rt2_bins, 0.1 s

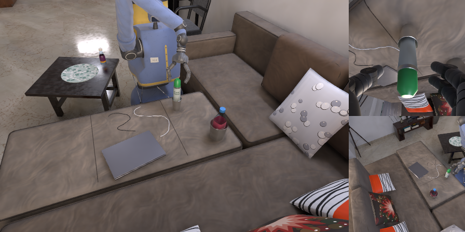R 542 4 223, 49 -29 -82, 52 85 2, 89, tips 0 -57 177, 15 56 178, -15 55 178. Camera 1680 -454 1018, -68 26 -68, 35 94 1

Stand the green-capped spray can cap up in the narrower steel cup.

0 121 132 145 128 128 128 105 128 128 128 128 128 128 128 128 128
